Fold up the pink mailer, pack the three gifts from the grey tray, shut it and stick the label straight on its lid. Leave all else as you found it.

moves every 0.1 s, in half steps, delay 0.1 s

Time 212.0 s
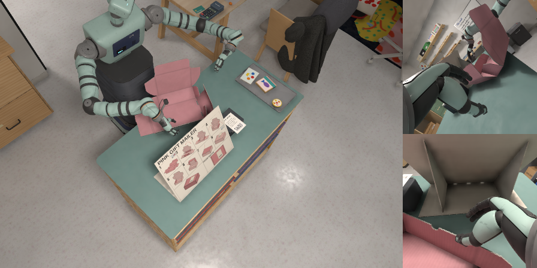C564 R487832424552577538533523408039t513513604i517565605m504565605e382807437 L545828522477588459543547577058t512496605i518425605m504425606e518823604

R494538519t500505500i500495500m500495500
R493542521t500504500i500495500m500495500
R491540520t500504500i500495500m500495500
R492534516t500504500i500495500m500494500
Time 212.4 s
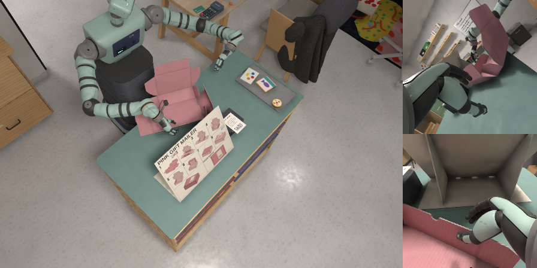C564 R486841428552577538533523408027t513519604i517559605m504559606e380812438 L545828522477588459543547577058t512496605i518425605m504425606e518823604

R494518511t500504500i500495500m500494500
R496504505t500504500i500495500m500494500
R497498501t500504500i500495500m500494500
Rt500505500i500495500m500494500
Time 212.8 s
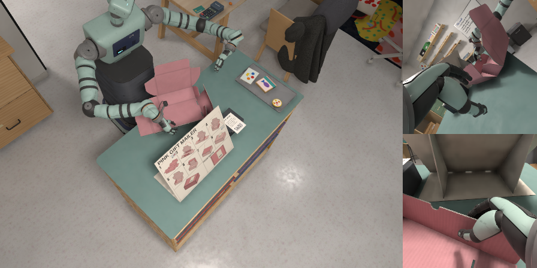C564 R485846430552577538533523408016t513524605i517553605m504552606e379815438 L545828522477588459543547577058t512496605i518425605m504425606e518823604

Rt500505500i500495500m500494500
Rt500505500i500494500m500494500
Rt500505500i500494500
Rt500505500i500495500
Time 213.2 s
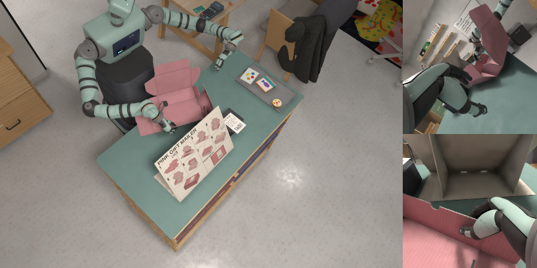C564 R485846430552577538533523408004t513529605i517547606m504544606e379815438 L545828522477588459543547577058t512496605i518425605m504425606e518823604

Rt500503500m500498499
Rt500510496i500492496m500495497
Rt502520491i499486494m500492496
R497498501499498497500t503527486i498483491m500491495
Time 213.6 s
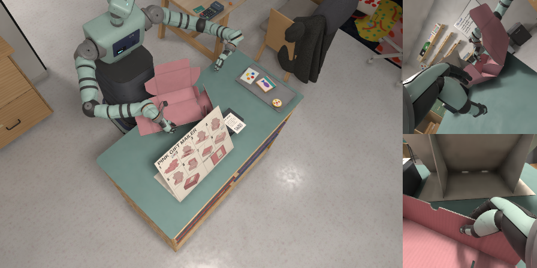C564 R485846430552577538533523408000t513531605i518543606m504542605e379815438 L545828522477588459543547577058t512496605i518425605m504425606e518823604

R500498500t503528486i498486492m501493496
R503498497500496500500
R508496496500490500500i498485492
R511496497500486500500t502525488i498483492
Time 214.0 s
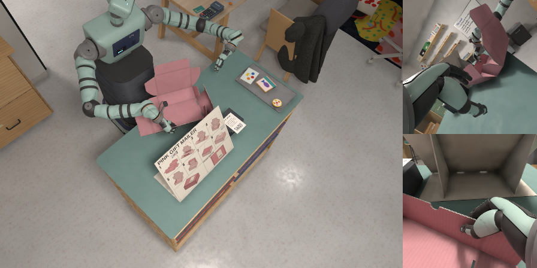C564 R486846430551577538535522409000t514532604i518543605m504541605e380815438 L545828522477588459543547577058t512496605i518425605m504425606e518823604

R514496496500482500500
R519494494500480500500 L494496504501500498500
R521496494500476500500 L480494515508504494500
R523496495501474498500 L463494528516510491500
